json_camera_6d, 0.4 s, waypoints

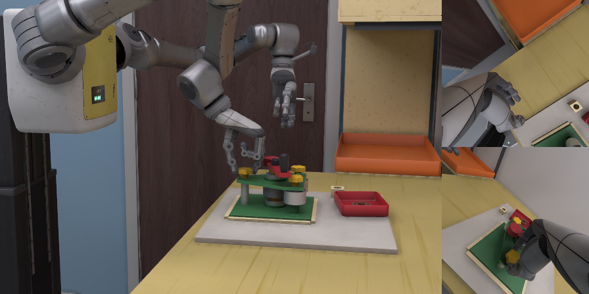R 60 49 1428, 1 98 19, 100 -1 -1, 15, tips 15 26 134, 17 69 135, 7 47 76, -11 43 68. L 181 -80 1692, -13 82 -56, -13 -57 -81, 30, tips 15 -27 135, 26 -74 136, 7 -74 135, -11 -43 71. Base. Camera 411, 0 -98 -18
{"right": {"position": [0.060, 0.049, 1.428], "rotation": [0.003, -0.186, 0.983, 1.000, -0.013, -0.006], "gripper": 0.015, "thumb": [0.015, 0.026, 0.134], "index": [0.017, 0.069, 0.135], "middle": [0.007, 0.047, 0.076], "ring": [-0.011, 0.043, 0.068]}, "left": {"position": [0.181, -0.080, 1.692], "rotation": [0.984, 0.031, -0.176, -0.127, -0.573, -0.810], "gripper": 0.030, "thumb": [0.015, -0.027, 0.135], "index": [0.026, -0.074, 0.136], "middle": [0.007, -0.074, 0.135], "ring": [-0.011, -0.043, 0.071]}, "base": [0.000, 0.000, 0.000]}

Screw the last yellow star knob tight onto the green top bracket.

{"right": {"position": [0.059, 0.050, 1.427], "rotation": [0.805, -0.108, 0.584, 0.593, 0.124, -0.795], "gripper": 0.001, "thumb": [0.015, 0.038, 0.131], "index": [0.018, 0.058, 0.132], "middle": [0.007, 0.047, 0.071], "ring": [-0.011, 0.045, 0.063]}, "left": {"position": [0.181, -0.080, 1.693], "rotation": [0.984, 0.029, -0.176, -0.127, -0.578, -0.806], "gripper": 0.030, "thumb": [0.015, -0.029, 0.135], "index": [0.026, -0.074, 0.136], "middle": [0.007, -0.074, 0.135], "ring": [-0.011, -0.044, 0.070]}, "base": [0.000, 0.000, 0.000]}
